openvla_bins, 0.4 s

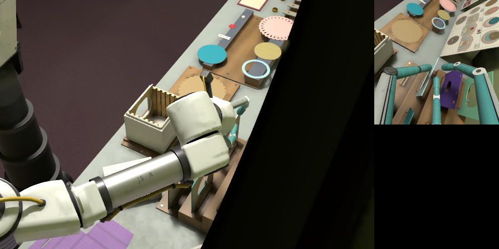R 105 -16 1075, 33 -1 95, 88 36 -30, 25, tips 0 -18 199, 16 10 200, -17 9 200. Base. Camera 978, 1 -66 -75

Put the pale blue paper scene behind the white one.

127 139 142 128 129 129 25 128 130 128 127 127 128 130 127 128 128 128 128
